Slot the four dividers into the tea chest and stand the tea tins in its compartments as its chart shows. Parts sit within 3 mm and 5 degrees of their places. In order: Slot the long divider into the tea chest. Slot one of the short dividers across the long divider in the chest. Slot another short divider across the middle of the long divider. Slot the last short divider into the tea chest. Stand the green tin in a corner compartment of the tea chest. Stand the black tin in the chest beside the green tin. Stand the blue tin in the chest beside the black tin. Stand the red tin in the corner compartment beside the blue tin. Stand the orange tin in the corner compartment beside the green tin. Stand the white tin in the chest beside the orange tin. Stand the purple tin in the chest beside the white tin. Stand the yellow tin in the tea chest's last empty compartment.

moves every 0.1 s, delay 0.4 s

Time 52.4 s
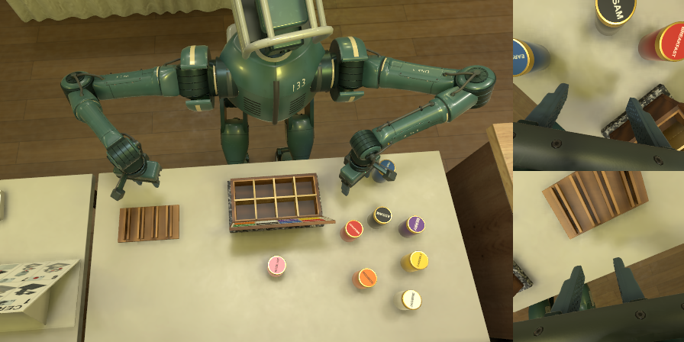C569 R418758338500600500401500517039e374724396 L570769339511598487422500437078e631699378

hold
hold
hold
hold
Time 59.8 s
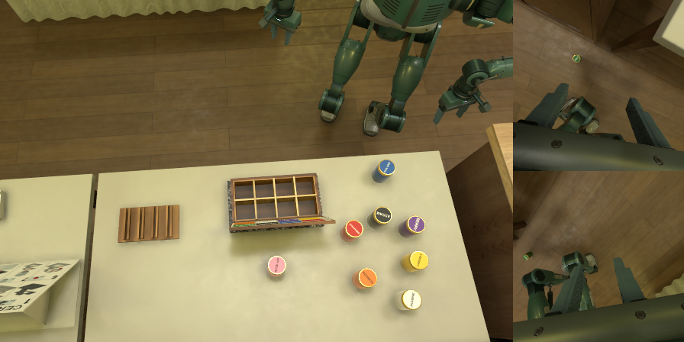C569 R518758465500600500416500554039e501724535 L663792405505599484404500472078e731712415

L521546512497503499500e511524512
L521546513497504499500e509522511
L521546513497504499500e507522511
L520546511496504499500
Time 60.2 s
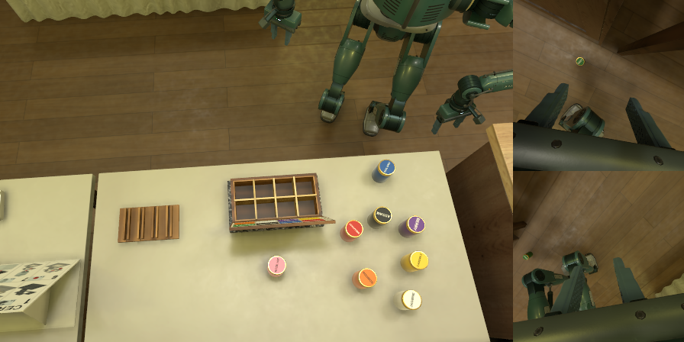C569 R518758465500600500416500554039e501724535 L671813407505598483404501473078e736726418

L519547508496504500500
L517548506496504500500e497523504
L515549504497504499500e494526502
L514549502497504499500e489526499
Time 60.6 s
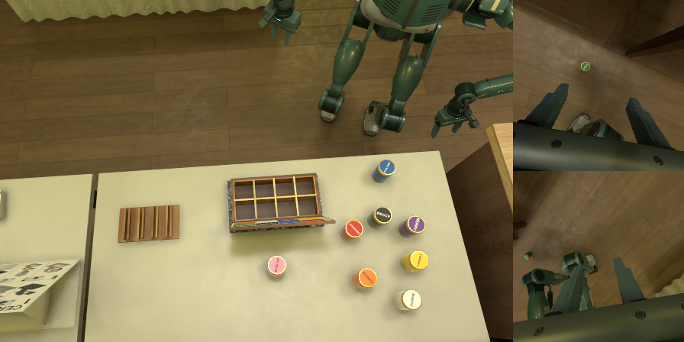C569 R518758465500600500416500554039e501724535 L681834412506597478402501478078e740737423

L513549499496504500500e486526498
L511549497496504500500
L509550495497504500500
L508550493498503500500
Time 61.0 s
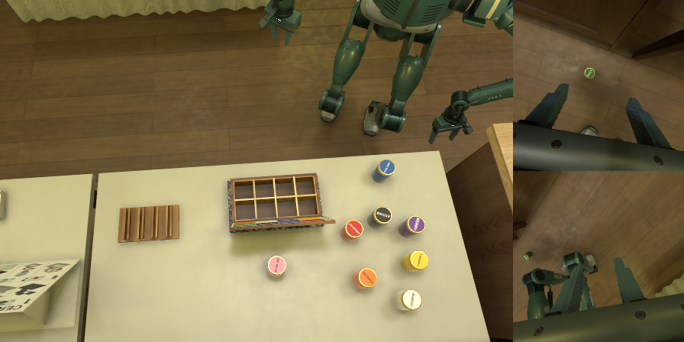C569 R518758465500600500416500554039e501725535 L688856415505596473401500484078e738748425

L507548491498502500500e476531502
L505539491
L503528493
L502515496
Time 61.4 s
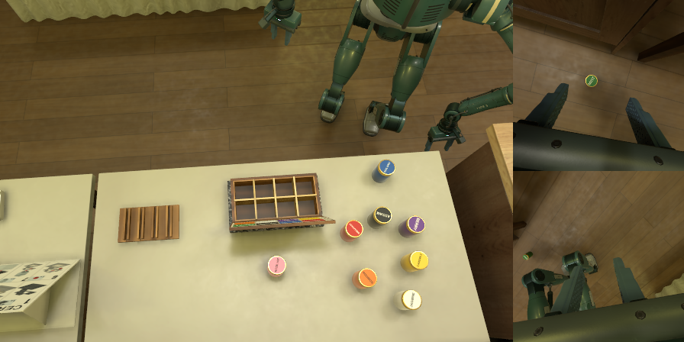C569 R518758465500600500416500554039e501724535 L693879413503595467401500490078e731761425

hold
hold
hold
L500500500
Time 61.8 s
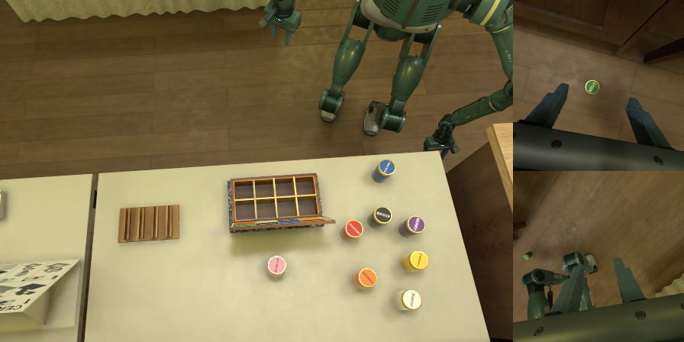C569 R518758465500600500416500554039e501724535 L694895410503594466400500491078e722772426

R500502500 L500503500
R500507500e500507500 L500507500e499507499
R500512500e500513500 L500511500e500512498
R500516500e500517500 L500516500e501516499
R500520500e500519500 L500520500e499520500
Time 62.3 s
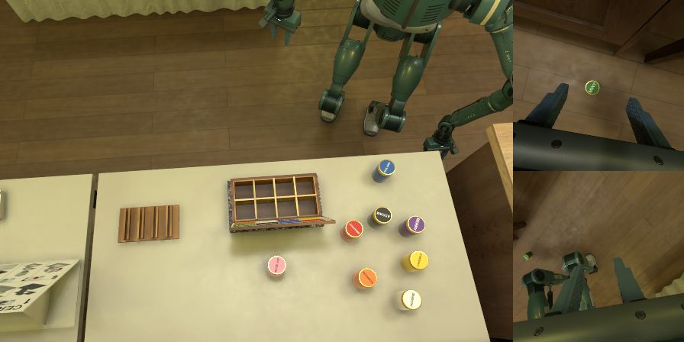C569 R518758465500600500416500554039e501724535 L695895410503594466400500491078e721773427

R500524500e500521501 L500524500e498523501
R500524500e500522501 L500524500e498524502
R500523500e500521501 L500523500e499523501
R500521500e500521500 L500521500e499521500
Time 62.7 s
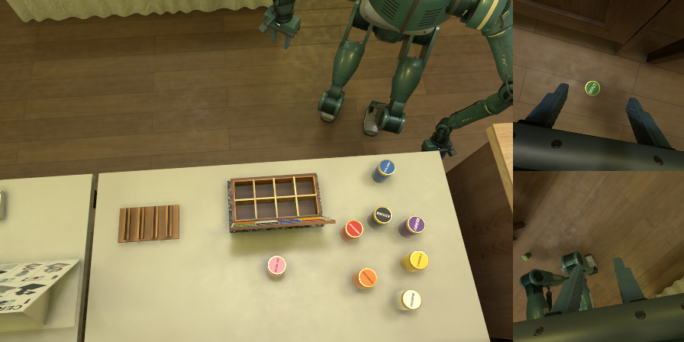C569 R518765465500600500416500554039e501729535 L695901410503594466400500491078e721778426

R500520500e500520500 L500520500e500520500
R500520500e500520500 L500520500e500520500
R500519500e500520500 L500519500e501519500
R500520500e500520500 L500519500e500520500
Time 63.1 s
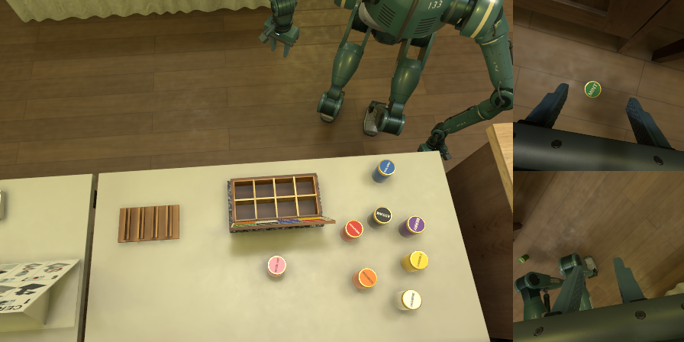C569 R518775465500600500416500554039e501739536 L695912410503594466400500491078e720789427

R500519500e500519500 L500519500e500519500
R500518500e500519500 L500519500e500519500
R500518500e500519500 L500518500e501519500
R500520500e500520500 L500519500e500520500
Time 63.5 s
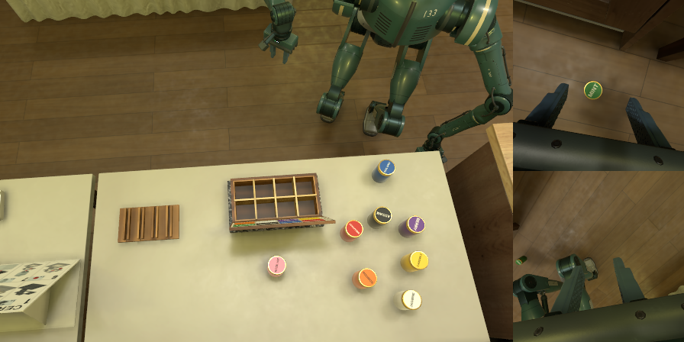C569 R518784465500600500416500554039e501748536 L694921410503594466400500491078e720798427

R500519500e500520500 L500519500e500519500
R500519500e500520500 L500520500e500520500
R500520500e500520500 L500520500e500520500
R500520500e500520500 L500520500e500520500
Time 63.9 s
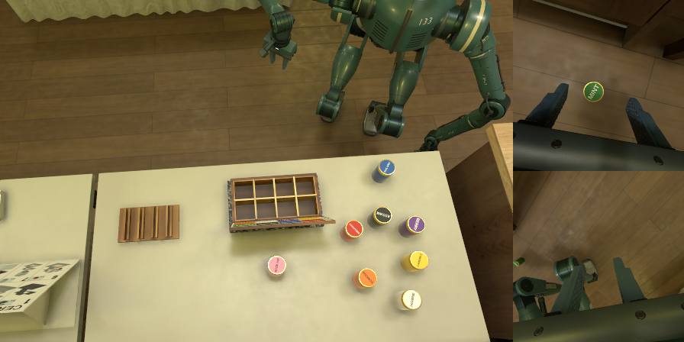C569 R518793465500600500416500554039e501757536 L695929410503594466400500491078e720806427

R500520500e500520500 L500520500e500520500
R500519500e500520500 L500519500e500519500
R500519500e500519500 L500518500e500519500
R500519500e500519500 L500518500e500519500
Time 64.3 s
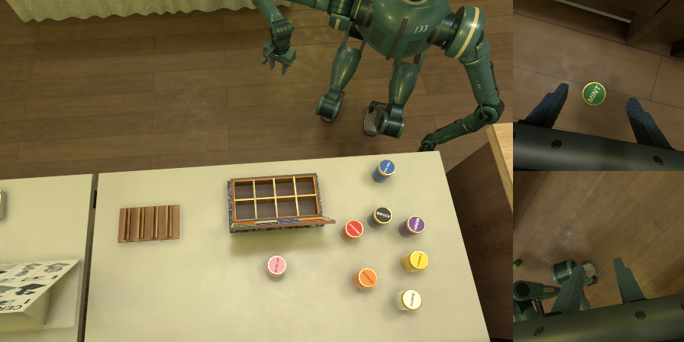C569 R518802465500600500416500554039e501765536 L694938410503594466400500491078e720815427

R500519500e500519500 L500519500e500519500
R500518500e500519500 L500518500e500519499
R500514500e500518499 L500515500e502516498
R500510500e500514499 L501510500e504512498
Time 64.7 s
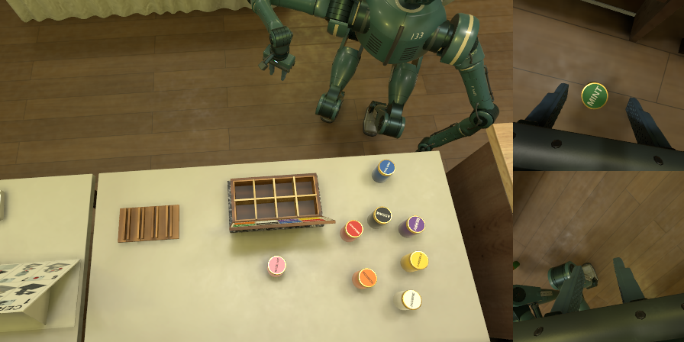C569 R518810465500600500416500554039e501774536 L694947410503594466400500491078e720824427

R500505500 L501505500e502507499
R500502500
hold
hold
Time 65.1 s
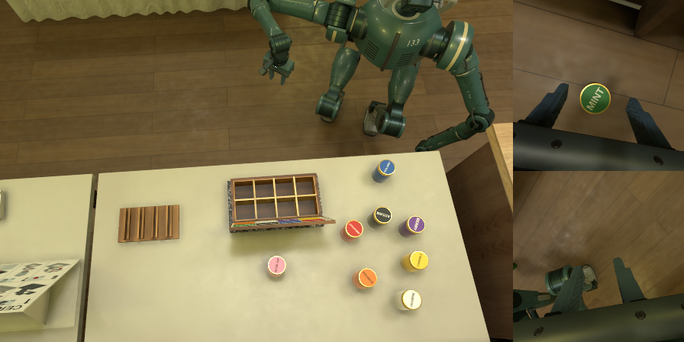C569 R518818465500600500416500554039e501783535 L695954410503594466400500491078e720832427

hold
L499510502
L498519504500500499497
L498523504
L499523502500500500492
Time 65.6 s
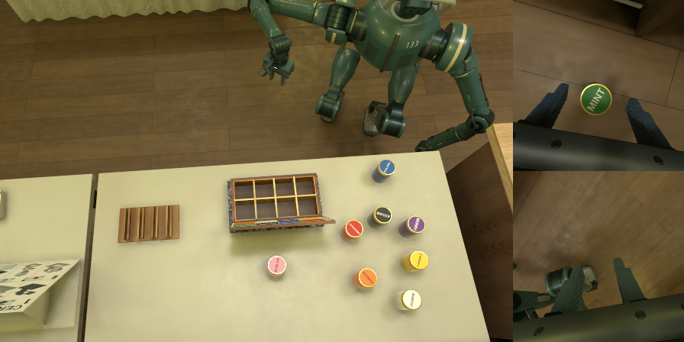C569 R518818465500600500416500554039e500784535 L695955410503594466400500491078e721833426

L500521501
L500517500
L500510501
hold
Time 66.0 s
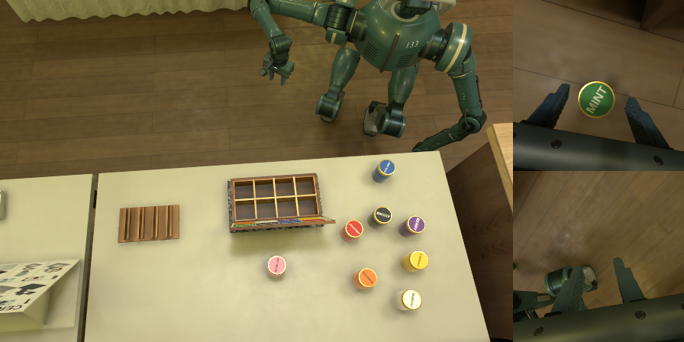C569 R518818465500600500416500554039e500784535 L694963411504594466400500491070e717839429

hold
L500500499500500500477
hold
hold
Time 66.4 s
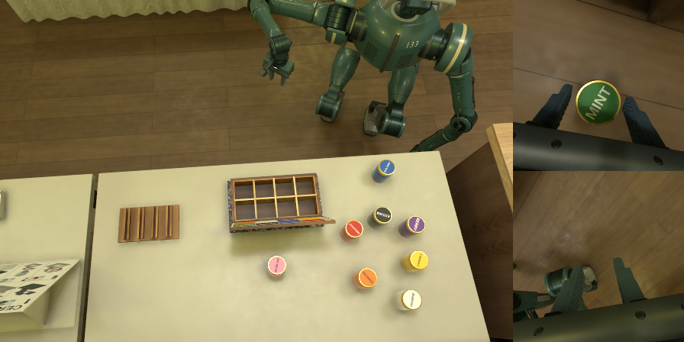C569 R518818465500600500416500554039e501784535 L694969411503594466400500491068e712844433

hold
hold
hold
L500500500500500500492
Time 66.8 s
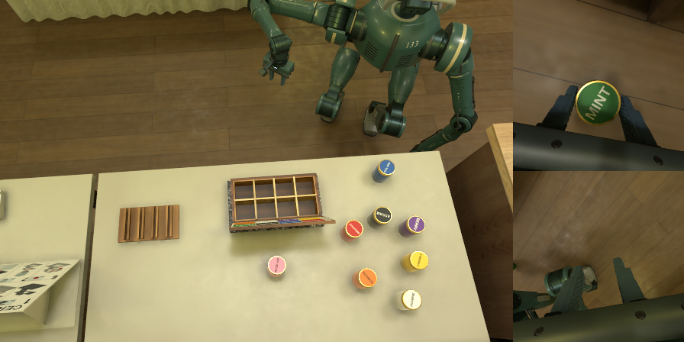C569 R518818465500600500416500554039e501784535 L694969411503594466400500491052e712844433

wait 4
R500499500 L500499500
R500496500e500496500 L500495500e498495498
R500491500e500491500 L500490500e497490498
R500486500e500486500 L500486500e498486500
R500482500e500482500 L500482500e499482501
R500478500e500479500 L500478500e501478500
R500475500e500478499 L500474500e504476498
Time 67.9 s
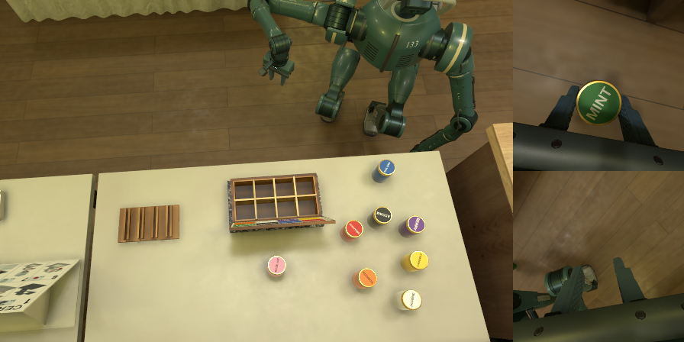C569 R518817465500600500416500554039e500784535 L694968411503594466400500491051e712843432

R500475500e500478499 L500474500e505475497
R500478500e500479499 L500478500e502478499
R500480500e500480500 L500480500e500480500
R500481500e500481500 L500481500e499481501
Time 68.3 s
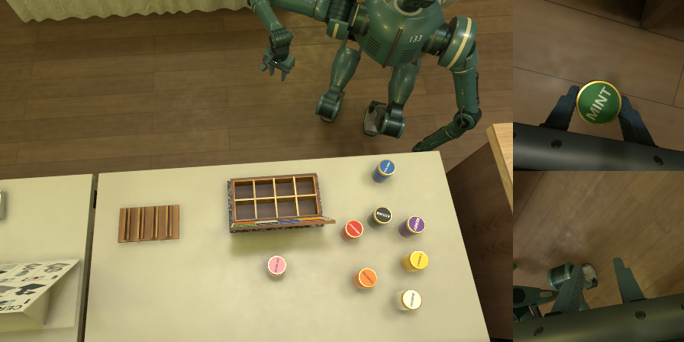C569 R518809465500600500416500554039e500776535 L694960411503594466400500491051e711835432

R500481500e500481500 L500481500e499481500
R500482500e500481500 L500481500e499481500
R500480500e500481500 L500480500e500480500
R500480500e500481500 L500480500e500481501
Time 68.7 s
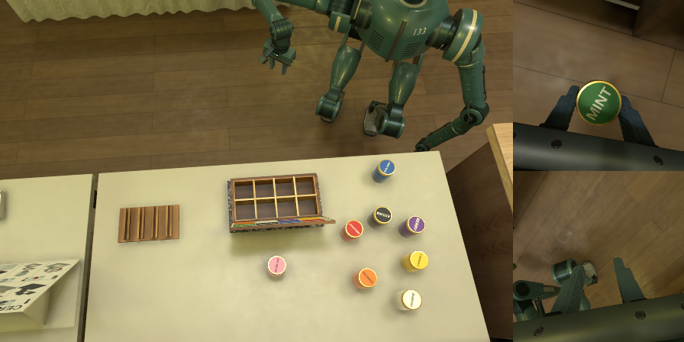C569 R518799465500600500416500554039e500766535 L694949411503594466400500491051e713825431

R500480500e500480500 L500480500e500480500
R500481500e500481500 L500480500e499481500
R500480500e500480500 L500480500e500480500
R500481500e500481500 L500481500e499481501
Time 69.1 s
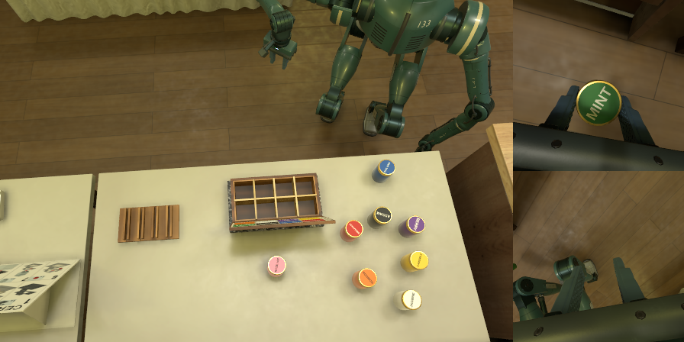C569 R518790465500600500416500554039e500757535 L694941411503594466400500491051e713816431

R500481500e500481500 L500481500e499481501
R500481500e500480500 L500480500e499481500
R500479500e500480500 L500479500e500479500
R500479500e500480500 L500479500e500479500
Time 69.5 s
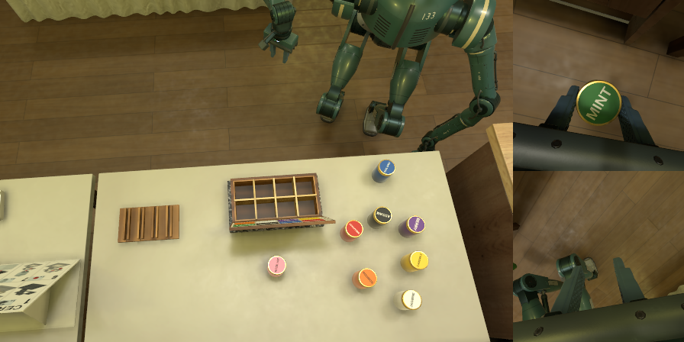C569 R518781465500600500416500554039e500748535 L694932411503594466400500491051e713807431

R500480500e500480500 L500480500e500480500
R500481500e500480500 L500480500e500481500
R500480500e500480500 L500480500e500480500
R500481500e500480501 L500481500e499481501
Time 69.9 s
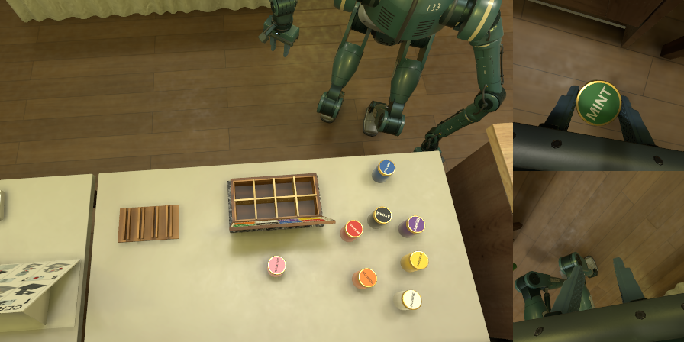C569 R518772465500600500416500554039e500739535 L694923411503594466400500491051e713799431

R500485500e500482501 L500485500e495484503
R500490500e500486502 L499490500e495489503
R500495500 L500494500e498494501
hold
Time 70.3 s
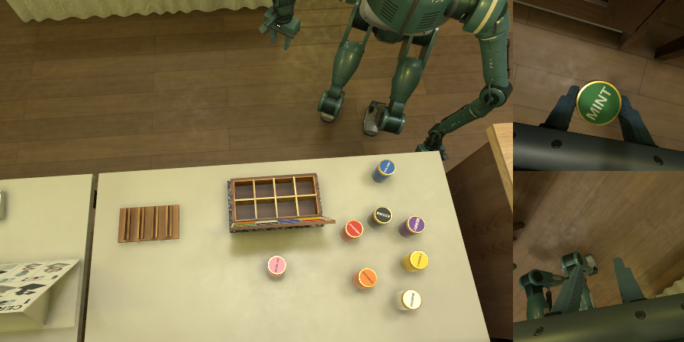C569 R518763465500600500416500554039e500730535 L694914411503594466400500491051e713790431

R500499500
hold
hold
hold
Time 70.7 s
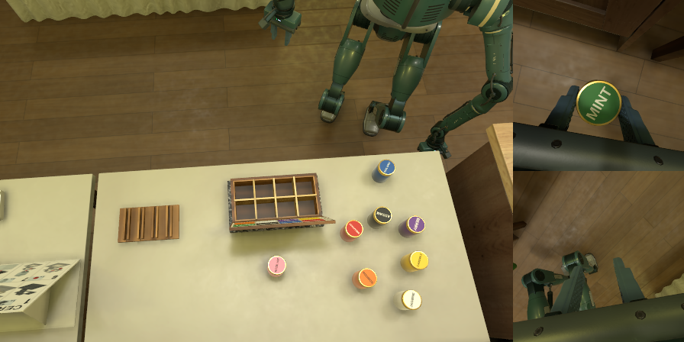C569 R518759465500600500416500554039e501724535 L694909411503594466400500491051e711784432

L495484498
L489468495
L486457494e519469479
L484452494e518467479
L484449493e518467482
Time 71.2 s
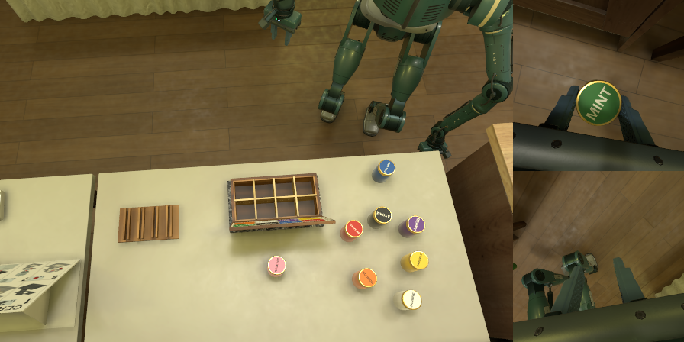C569 R518758465500600500416500554039e501724535 L694909411503594466400500491051e711784432

L483448493e516468486
L483448492e514469489
L483449492e513471492
L483449492e512473494
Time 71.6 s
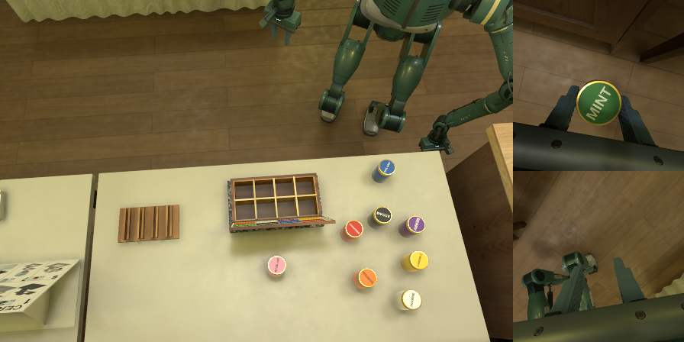C569 R518758465500600500416500554039e501724535 L688891409503594466400500491051e719772424

L482448492e510474495
L482448493e508476496
L483449494500499500500e507477497
L484449494e506477497
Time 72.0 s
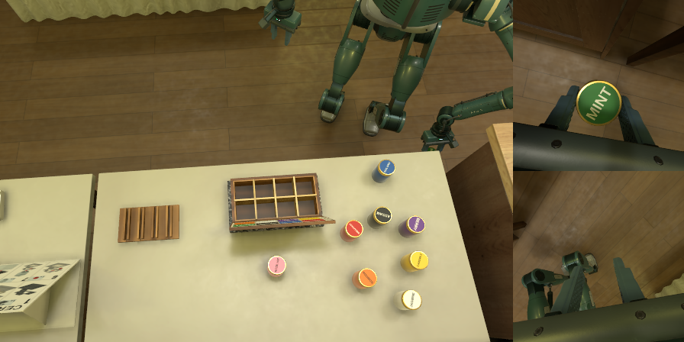C569 R518758465500600500416500554039e500724535 L681868406503594466400500491051e726758419

L484448494e504478497
L483448496500499500500
L483448497
L483448497500498500500
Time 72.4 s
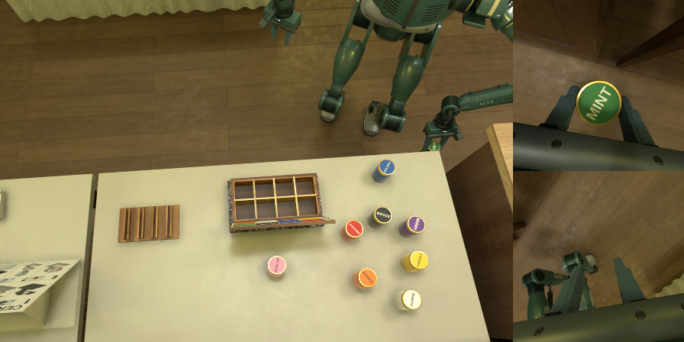C569 R518758465500600500416500554039e500724535 L673845403503594466400500491051e730746417

L484448497e494480493
L484448498500498500500e492480492
L484448499e492479492
L484448500500498500500e491479491
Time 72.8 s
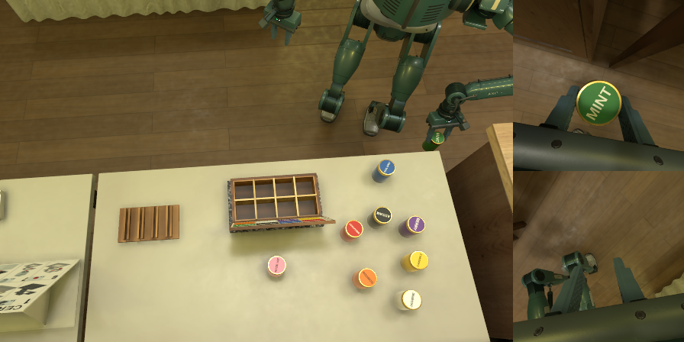C569 R518758465500600500416500554039e501724535 L666822401504594466401500490051e732737416

L484448500e489478492
L483448501500498500500e485475491
L480449502
L476451504500498500500
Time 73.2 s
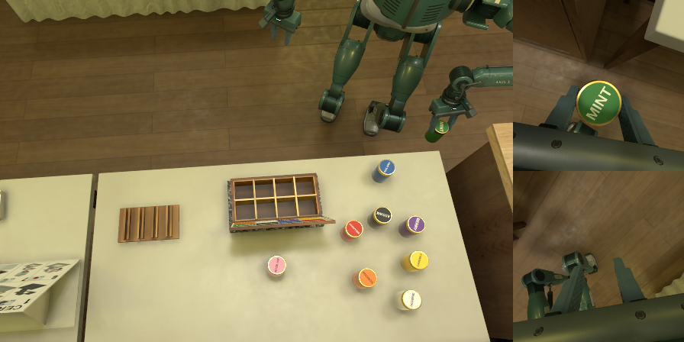C569 R518758465500600500416500554039e501724535 L659798401505594467401500487051e729728413

L473453507
L468457509500498500500
L464462511
L459468514500499501500e453471492
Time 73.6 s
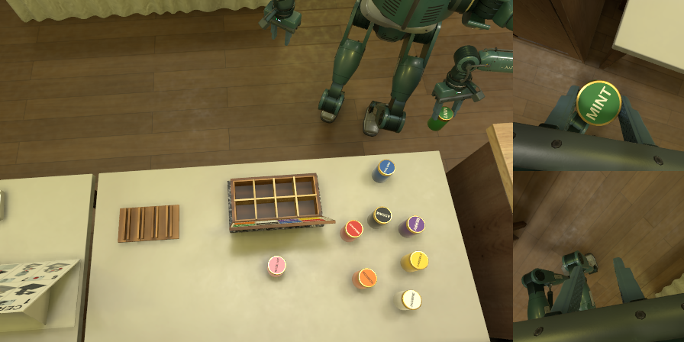C569 R518758465500600500416500554039e500725535 L651775401506594466401501485051e723718409

L455474517500498501500e451464498
L453480519e447468502
L451486520500499500500e446479504
L451491520500498500500
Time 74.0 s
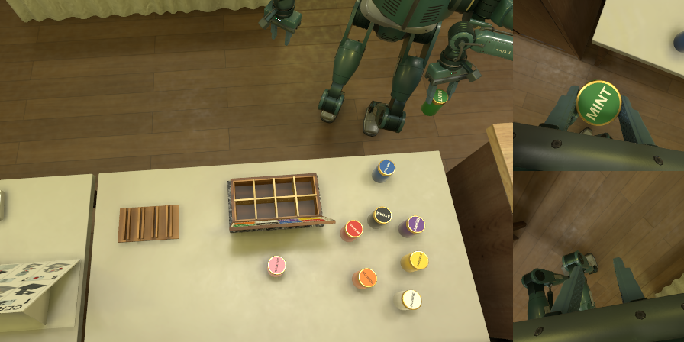C569 R518758465500600500416500554039e500725535 L638756405507594467402501482051e706707404

L450495521
L450498522499499501500
L452499521499499501500
L459499517
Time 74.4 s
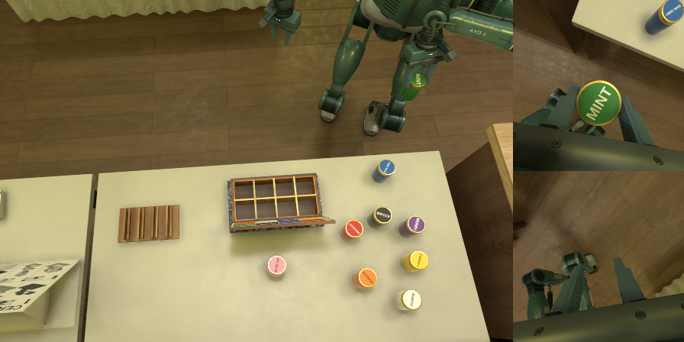C569 R518758465500600500416500554039e500724535 L617747414508594467402501479051e683694404

L469499513500500501500
L484499507
hold
hold
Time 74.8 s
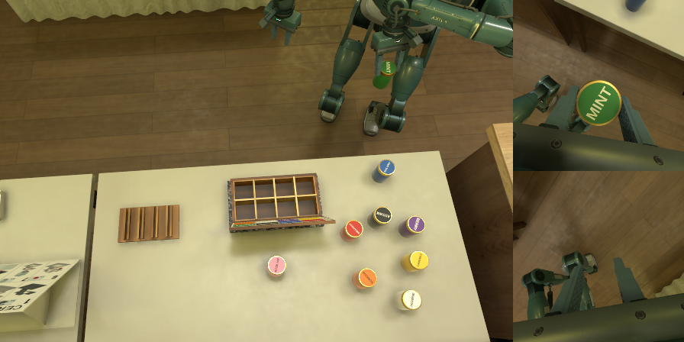C569 R518758465500600500416500554039e500724535 L596745424509594467403501477051e658691410

hold
hold
L500500500
B502498501
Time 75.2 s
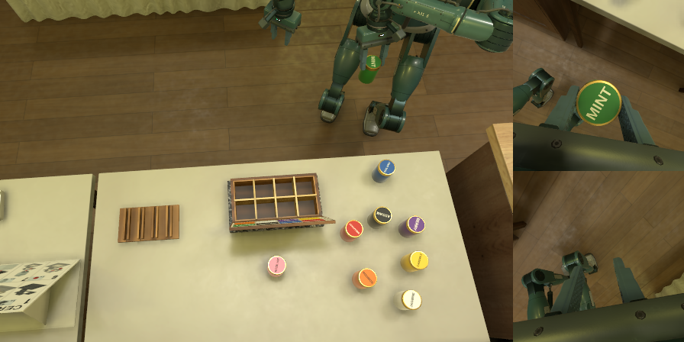C569 R518758465500600500416500554039e500725535 L587745428508594467403500477051e650692413

B505494503
B508491504
B510489505
L500500500 B513486507
B515483509
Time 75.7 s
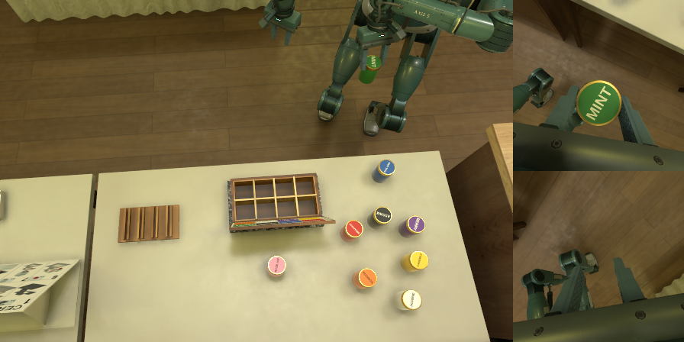C569 R518758465500600500416500554039e500725535 L587745427508594467403500477051e650692413

B517480510
B520478510
B522476511
B524474513
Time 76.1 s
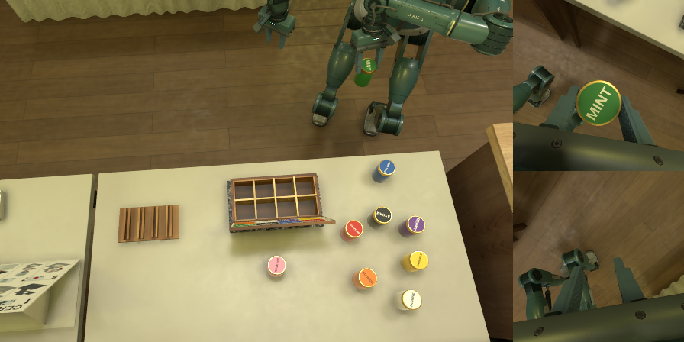C569 R512758460500600500415500552039e494725530 L582745424509594467403500475051e646692411

B525472514
B527470515
B529468515
B530467516
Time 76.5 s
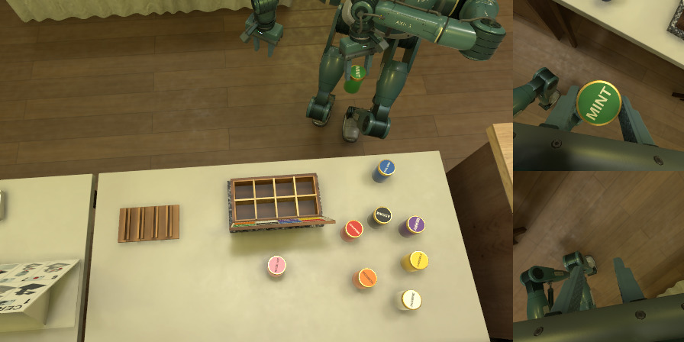C569 R502758452500600500413500550039e481725521 L573745418510594467404500472051e637692406

B531466517
B533464518
B534463518
B534463518
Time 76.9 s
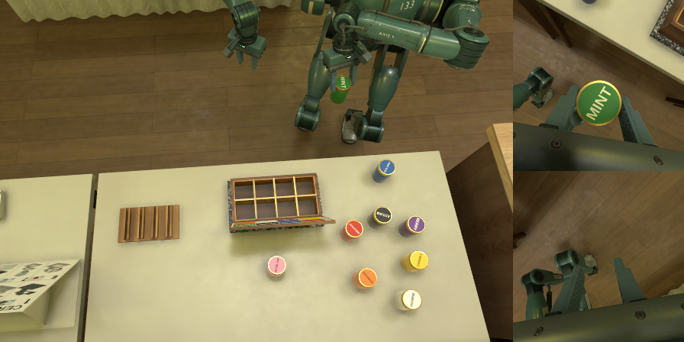C569 R488758439500600500411500546039e464725507 L561745408511594467405500468051e625692400

B534463518
B534462519
B535462519
B535462518
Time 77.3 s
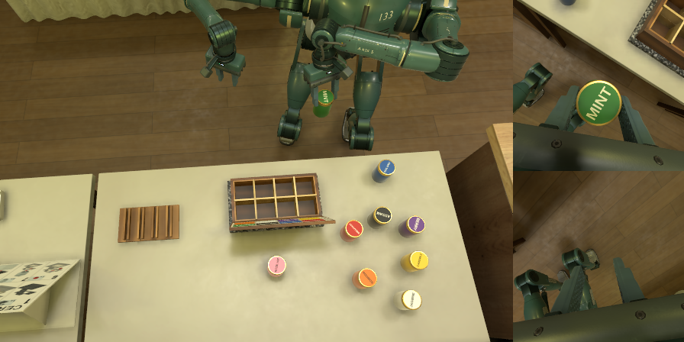C569 R472758422500600500409500541039e444724489 L546745395513594468407500463051e611692391

B534462518
B534463518
B533464518
B532465517
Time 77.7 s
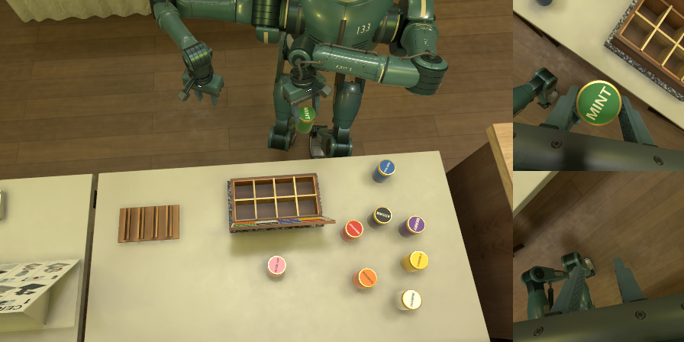C569 R456758404500600500406500535039e425724469 L532745382515594469410500457051e597692381

B531466517
B530467516
B528469515
B527471514
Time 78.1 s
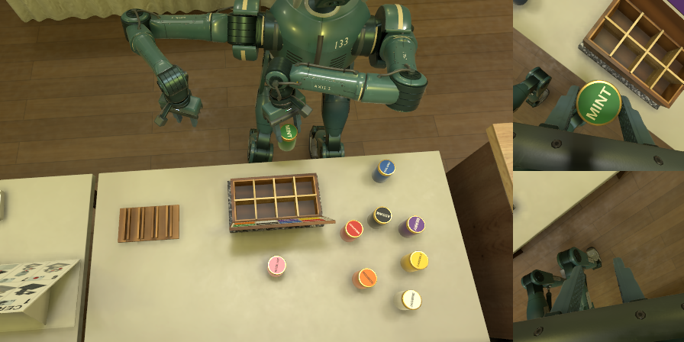C569 R441758385500600500405500530039e406724448 L518745367517594470412500452051e583692370

B525473514
B523475513
B521477511
B518479510
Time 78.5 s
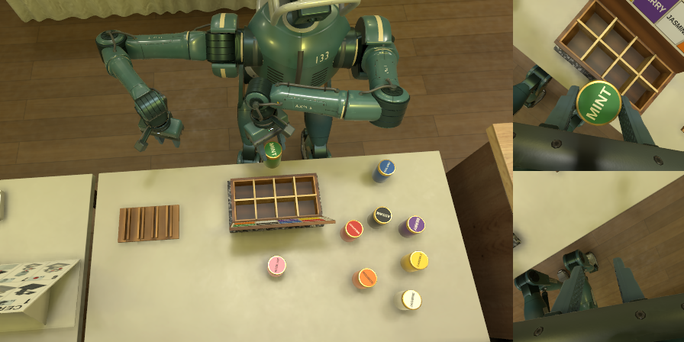C569 R429758368500600500403500525039e391724429 L507745354518594471415500448051e572692360

B516481509
B514484508
B512487506
B509490505
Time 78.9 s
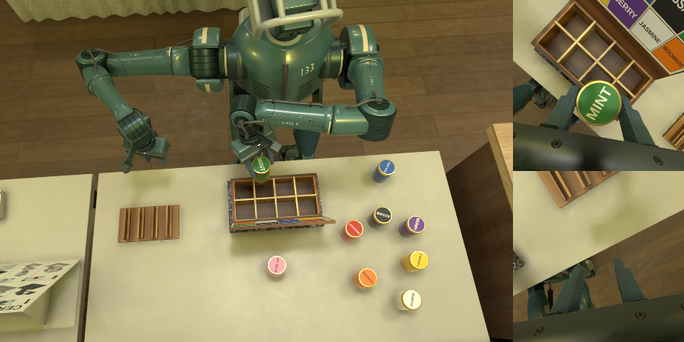C569 R421758354500600500402500521039e380724414 L499745343519594472417500445051e563692351

B507493503
B504495502
hold
hold
